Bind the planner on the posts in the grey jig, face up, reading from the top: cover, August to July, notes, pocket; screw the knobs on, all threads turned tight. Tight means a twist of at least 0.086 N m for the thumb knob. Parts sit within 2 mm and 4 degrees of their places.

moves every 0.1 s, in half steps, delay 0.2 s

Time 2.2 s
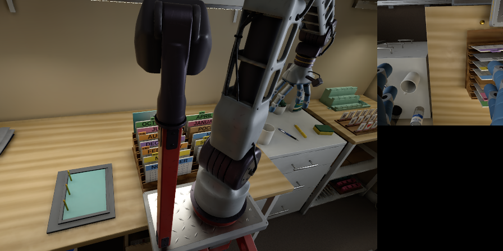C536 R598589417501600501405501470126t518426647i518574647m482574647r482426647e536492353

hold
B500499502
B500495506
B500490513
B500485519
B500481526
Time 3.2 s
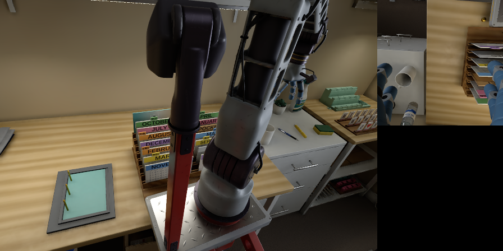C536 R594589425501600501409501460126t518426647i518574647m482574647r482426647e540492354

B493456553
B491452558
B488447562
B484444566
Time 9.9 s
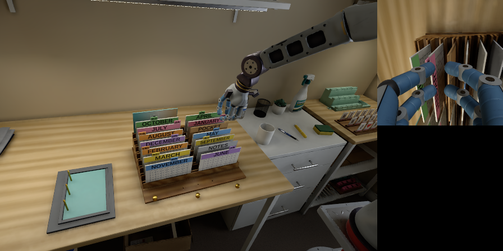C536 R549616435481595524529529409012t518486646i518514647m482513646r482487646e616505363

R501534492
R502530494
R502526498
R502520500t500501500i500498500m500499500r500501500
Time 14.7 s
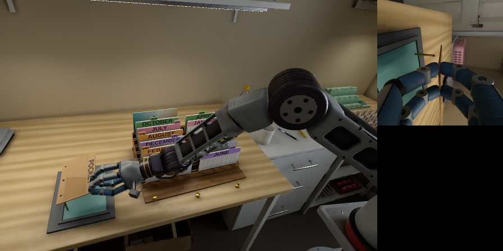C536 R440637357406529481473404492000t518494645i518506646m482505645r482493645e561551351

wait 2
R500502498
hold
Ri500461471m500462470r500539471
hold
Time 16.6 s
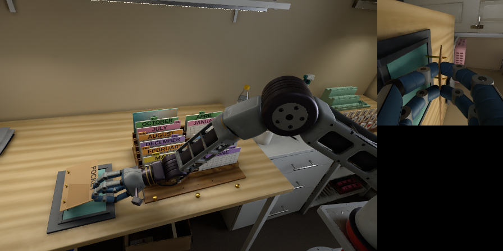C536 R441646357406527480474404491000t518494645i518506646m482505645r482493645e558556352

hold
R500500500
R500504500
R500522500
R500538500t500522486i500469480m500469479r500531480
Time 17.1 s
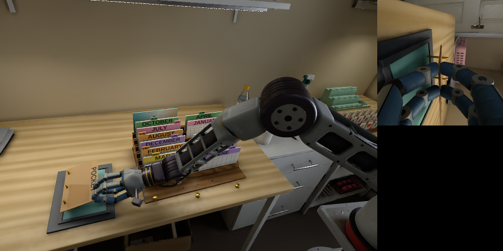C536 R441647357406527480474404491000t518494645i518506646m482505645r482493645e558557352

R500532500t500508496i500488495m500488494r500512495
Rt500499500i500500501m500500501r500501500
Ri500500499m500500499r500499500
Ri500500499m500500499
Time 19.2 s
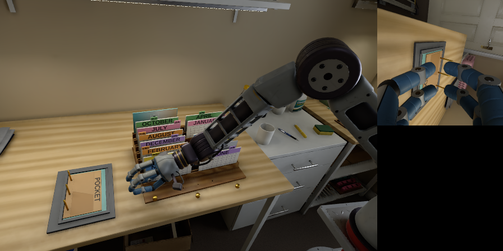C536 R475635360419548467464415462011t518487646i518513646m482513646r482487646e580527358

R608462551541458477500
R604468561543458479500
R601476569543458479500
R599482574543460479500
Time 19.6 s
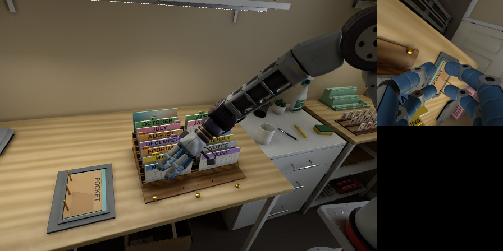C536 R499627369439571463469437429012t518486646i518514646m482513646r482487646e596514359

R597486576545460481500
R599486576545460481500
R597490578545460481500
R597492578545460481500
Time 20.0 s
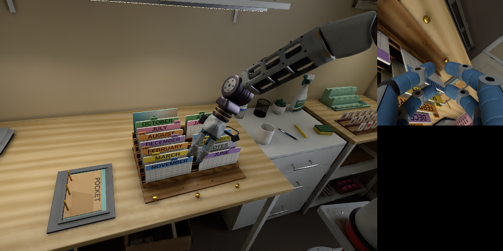C536 R521623385459588475487467406012t518486646i518514646m482513646r482487646e607508358

R595496578545462481500
R591498574543464481500
R581500569539466481500
R560504554531472486500
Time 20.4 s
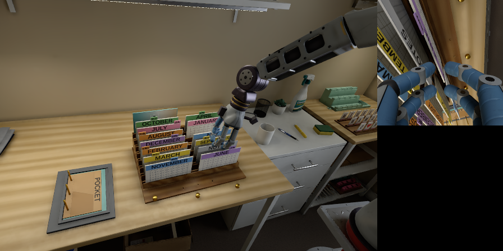C536 R543622403476597496513499401012t518486646i518514646m482513646r482487646e616503356

R540510535521482491500
R519506517512492495500
R504502506
hold
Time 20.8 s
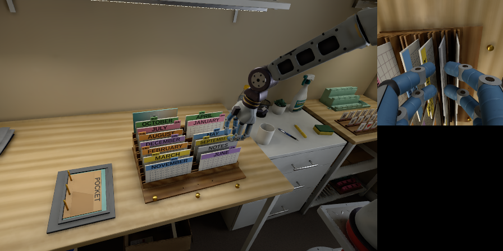C536 R555623413484598511531516406012t518486646i518514646m482513646r482487646e619502356

hold
hold
R500500500
hold
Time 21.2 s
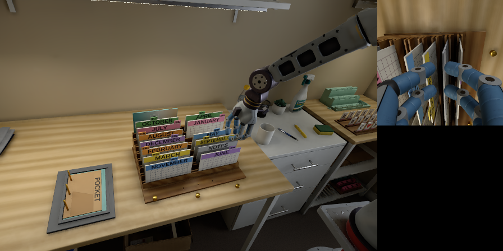C536 R555623413484598512531517406012t518486646i518514646m482513646r482487646e619502356

hold
R500498502
hold
R500500500
hold
R500508500
R500522500
R498532500498500500500
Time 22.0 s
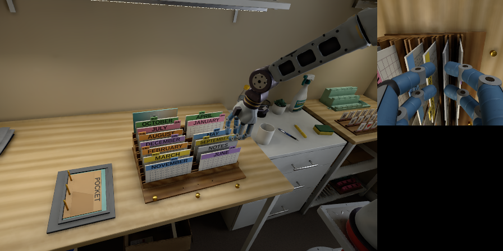C536 R555624413484598512531517406012t518486646i518514646m482513646r482487646e619502356

R500530498
R500526500
R500522500
R500516500t500503500i500497500m500498500r500503500
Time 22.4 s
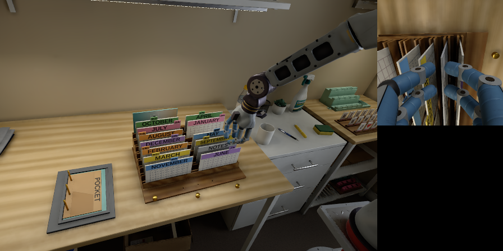C536 R555630413484598511531516406012t518486646i518514646m482513646r482487646e616504359

Rt500504500i500495500m500497501r500504500
R500508500t500504500r500505500
Rt500504500i500495500m500498501r500505500
Rt500500501i500495500m500503501r500505500
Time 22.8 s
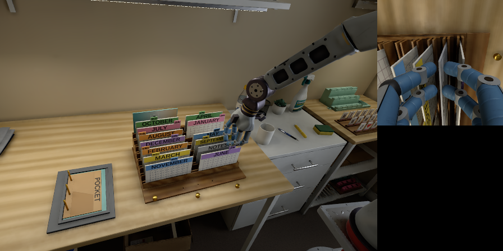C536 R555631413484598511531515406006t518490646i518511647m482508645r482489646e615505360

Rt500499500i500495500r500500499
Rt500507497i500492496m500492497r500509496
R502506500502500498500t500519490i500476485m500476487r500526485
Rt500528482i500463472m500464475r500539472
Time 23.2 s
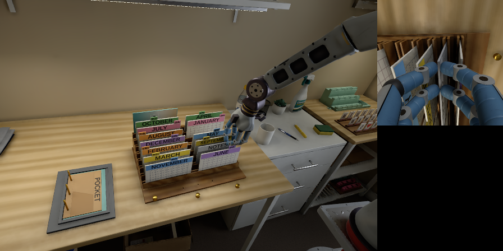C536 R555631413484598511531515406000t518490647i518507647m482507645r482491646e615505360

R500506500t500529481i500461470m500463472r500541469
R500500500
R500486500r500539470
R500466500
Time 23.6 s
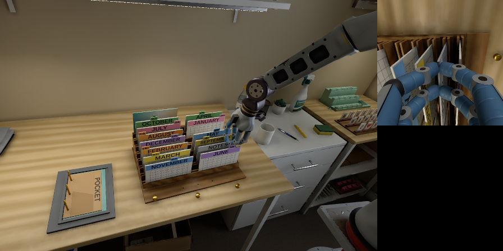C536 R555631413484598511531515406000t518493646i518505645m482504644r482494645e615505360

R500448500i500462470r500535474
R498432504500504500500r500536472
R498416506496508502500
R490402505488516507500
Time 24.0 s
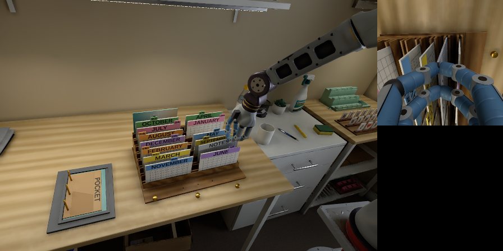C536 R555623413484598511531516406000t518493646i518505645m482504644r482496644e620502355

R478388501477528512500
R455400487469536518500
R421432463463540522500
R400474443460538525500
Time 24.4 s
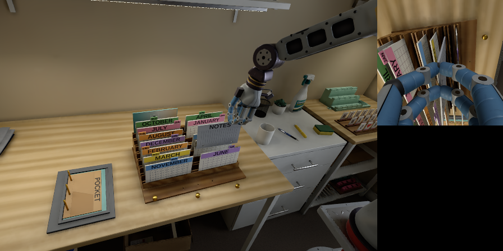C536 R552601413479598503514506401000t518493645i518505645m482505644r482496644e626499352

R393506433461532523500
R395528429463530520500
R397542427463528520500
R401548426463528520500
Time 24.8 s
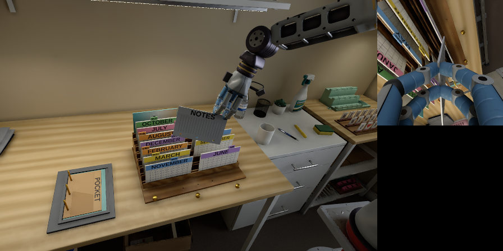C536 R530596400461591484489478403000t518493645i518505645m482505644r482496644e618502354

R401552426463530518500
R403556426463530518500
R403556428463530518500
R401556432465530518500
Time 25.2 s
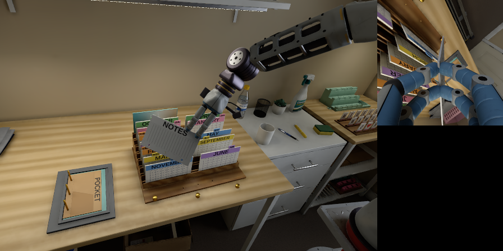C536 R507606384445578471475451417000t518493645i518505645m482505644r482496644e606508356

R397554435465532518500
R394556439465532518500
R392558445467534516500
R389560455467534516500
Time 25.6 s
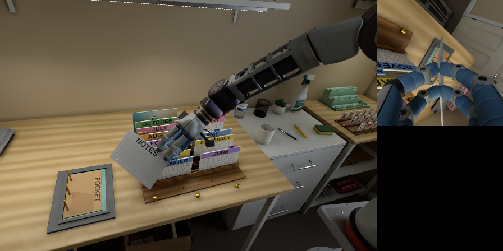C536 R485617369428561466466427440000t518493645i518505645m482505644r482496644e590518357

R387562465467532518500
R388564475467532520500
R391562483469532520500
R407554490475528518500
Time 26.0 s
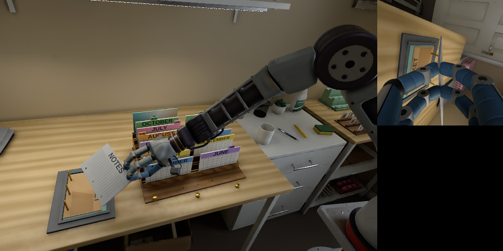C536 R460628360415543471466411469000t518493645i518505645m482505644r482496644e572535354

R433540492483520513500
R462524497491512509500
R486514499496506504500
hold
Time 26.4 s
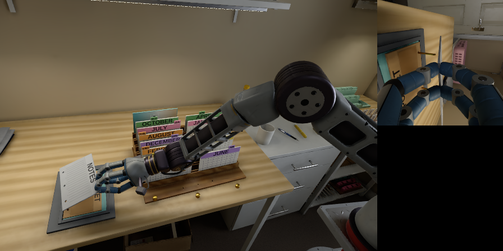C536 R442637358406529480472404490000t518493645i518505645m482505644r482496644e561550352

hold
hold
R502498500498510500500
R504496502496518500500
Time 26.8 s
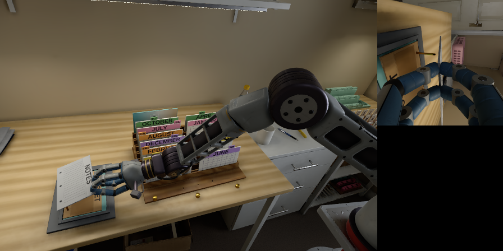C536 R441638358406528482473404491000t518493645i518505645m482505644r482496644e561550351

R504498498502518502500
R504502498508516503500
hold
R502500498
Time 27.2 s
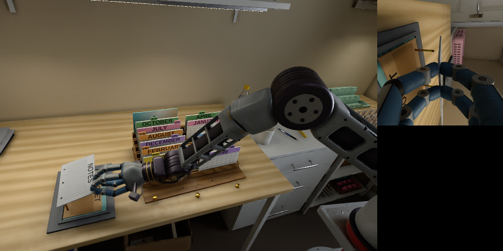C536 R442638358404527492473404494000t518493645i518505645m482505644r482496644e561548347

hold
hold
R500508502
R500514502500500502500
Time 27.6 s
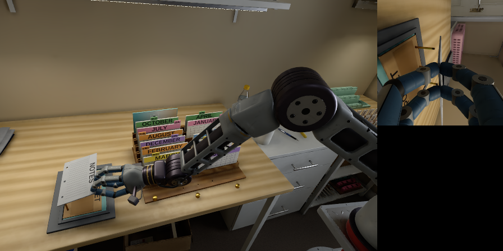C536 R442638358404526495474404493000t518493645i518505645m482505644r482496644e561548347

R500514502
R500512500
R500512500
R500516500
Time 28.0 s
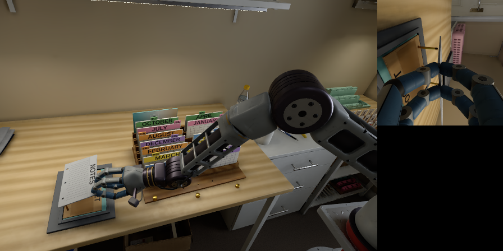C536 R442640358403526495475404493000t518493645i518505645m482505644r482496644e560551347

R500516500
R500516500
R500514500
R500514500
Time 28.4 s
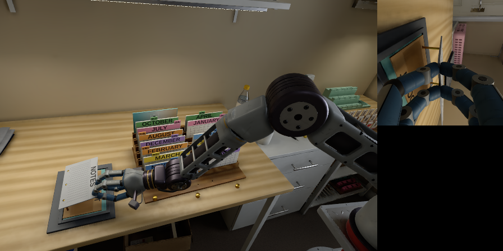C536 R442644358403526495475403493000t518493645i518505645m482505644r482496644e559553347

hold
R500504500
Ri500462471
hold
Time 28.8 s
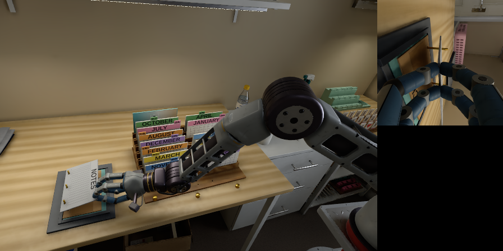C536 R442646358403526495475403493000t518493645i518505645m482505644r482496644e558554348

Rt500522487i500470480m500471481r500530480
Rt500508497i500489495m500489495r500511495
Rt500499500i500499500m500499500r500501500
Ri500500499m500500499r500500499
Rt500499499i500500499m500500499r500500499
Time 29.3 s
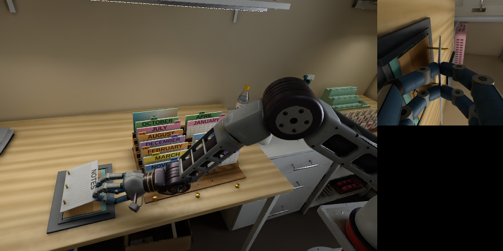C536 R442646358403526495475403493000t518493646i518506646m482505645r482495645e558555348

Ri500500499m500500499r500500499
Rt500498500i500502500m500502500r500498500
Rt500498500i500503500
Rt500498500i500502500
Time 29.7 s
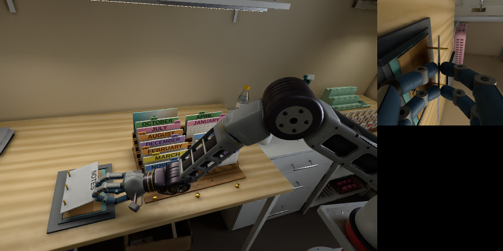C536 R442646358403526495475403493003t518490646i518508646m482508645r482492645e558555348

hold
R502500500
R518498501t500501500
R536494502
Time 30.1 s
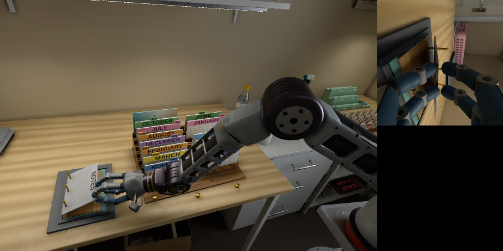C536 R442646358403526495475403493007t518488646i518510646m482509645r482491645e558554348

R544484499498498498500
R540474495496492496500t500499500i500503500m500503500r500497500
R526454494491480491500m500504501r500496501
R512438497489470483500t500498501i500503501m500504502
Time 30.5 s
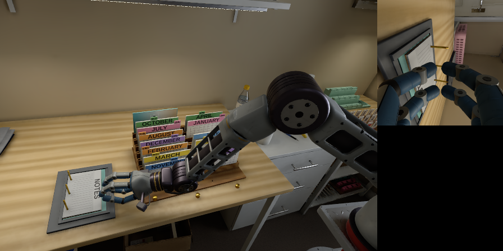C536 R450643357404527492474404494006t518488646i518510646m482509645r482491645e562548349

R511434511496468476500i500502501r500497502
R516440529506470474500m500502501r500498501
R523446545516472475500
R528452556527470478500
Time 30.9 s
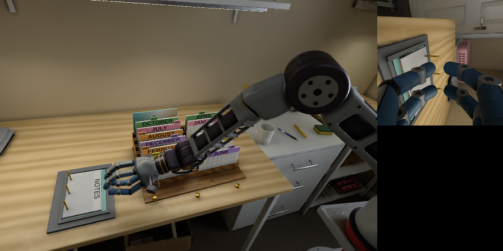C536 R453632358411538473463408491011t518486647i518513647m482513646r482487647e570537354

R534458558535464484500
R542466557539458485500
R548476557541456487500
R550484561543454487500
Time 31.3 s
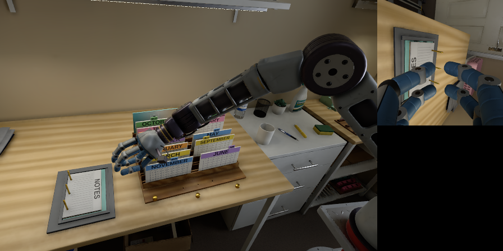C536 R462621371428559463457421457011t518486647i518513647m482514647r482486647e578531360

R553484567545454487500
R555482575547456487500
R553480579547458485500
R551480579547458485500
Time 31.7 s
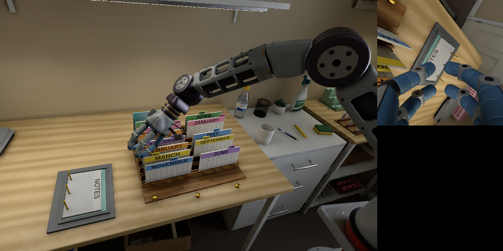C536 R474618385446577466471445422011t518486647i518513647m482514647r482486647e582529365

R549480577547458483500
R547480573545458481500
R545484573545458481500
R543488573545458481500
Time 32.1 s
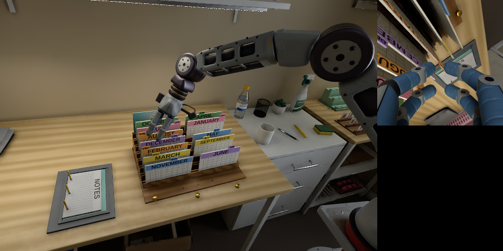C536 R484614401463591480490475404011t518486647i518513647m482514647r482486647e584528367

R539494570543460479500
R534500564539464481500
R525506548529472486500
R516510531519480491500
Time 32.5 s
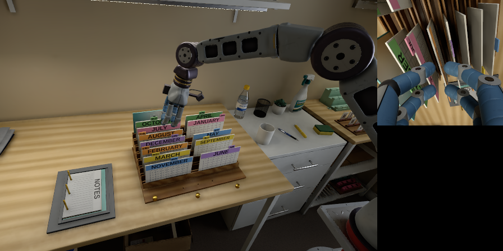C536 R494613417479598502518506402011t518486647i518513647m482514647r482486647e585528368

R507510514510488493500
hold
hold
hold
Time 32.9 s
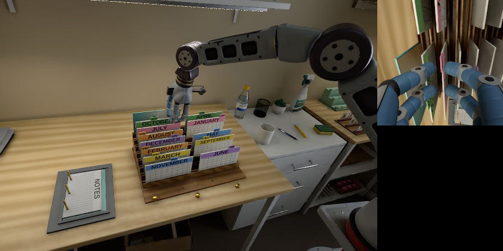C536 R497614424485598511531516406011t518486647i518513647m482514647r482486647e584528368

R498514498
R498530496
R500534496
R500528498
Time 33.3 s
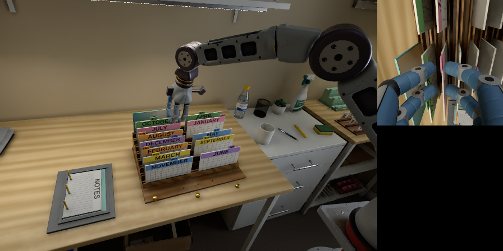C536 R497617423485598511531516406011t518486647i518513647m482514647r482486647e584529368

R500524498
R500520498t500502500i500498500m500498500r500502500
R500510500t500505500i500495500m500495500r500505500
Rt500505500r500505500
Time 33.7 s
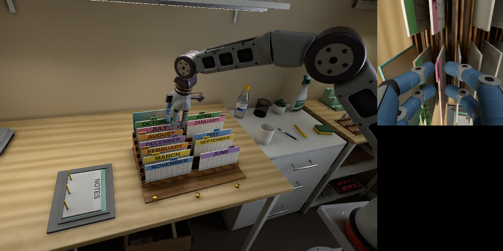C536 R497622423485598511531516406011t518486647i518513647m482514647r482486647e583531368

Rt500505500i500495500m500495500r500505500
Rt500505500i500495500m500495500r500506500
Rt500501500i500495500m500495500
Rt500511494i500483491m500483491r500516491
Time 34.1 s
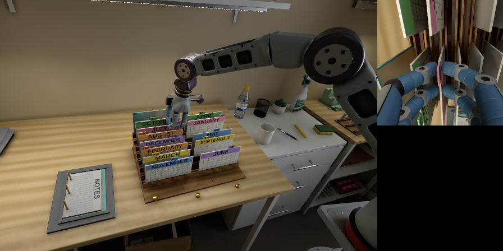C536 R497623423485598511531516406001t518492647i518509647m482509647r482491647e582531368

Rt500523486i500468479m500468479r500531479
R500498500t500531479i500459467m500459467r500541467
R500486500i500461469m500461469
R500470500t500529480m500461470r500539469
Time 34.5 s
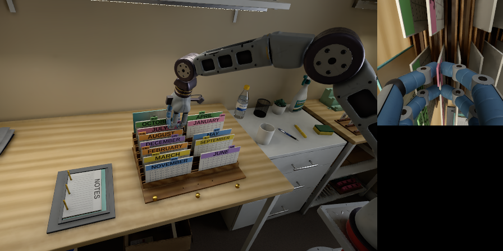C536 R497623423485598511531516406000t518494646i518506646m482506646r482494646e582531368

R500452500
R498440500500502502500
R492426503500504504500
R484414501498504506500
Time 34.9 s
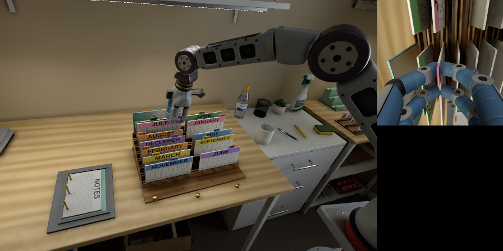C536 R497613423484598511530516406000t518494646i518506646m482506646r482494646e584528367

R469402492493508513500
R455398481487514519500
R441412460475522522500
R432442438464528524500
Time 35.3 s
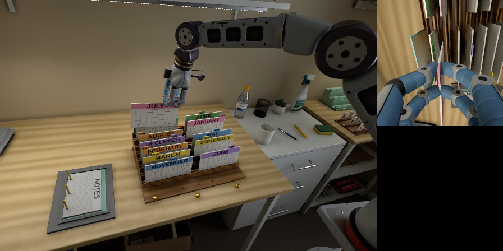C536 R491593421476597508523514404000t518494646i518506646m482506646r482494646e586526366

R431490426456530525500
R435526422452532525500
R439552422447534524500
R443560422447534524500
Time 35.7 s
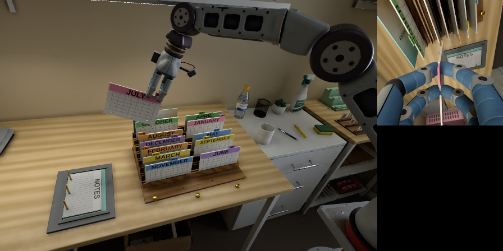C536 R475588405459590486501485401000t518494646i518506646m482506646r482494646e583529366

R445566422447534524500
R446566417447534524500
R446566415450532525500
R446566415452534525500
